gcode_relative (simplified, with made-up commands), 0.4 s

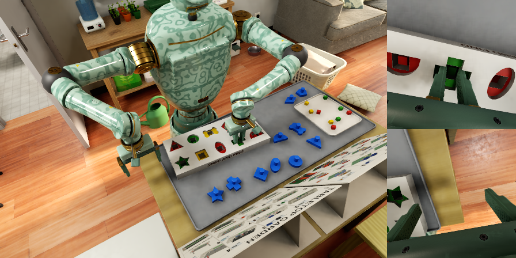R 439 -399 122, 0 0 -100, 1 -100 0, 110. L 468 -3 43, -1 0 -100, -9 -100 0, 18. Base. Camera 959 -399 789, -63 26 -73, 46 88 -9

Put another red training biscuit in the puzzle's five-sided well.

T2 G91 G1 X0.5 Y-0.1 Z9.3
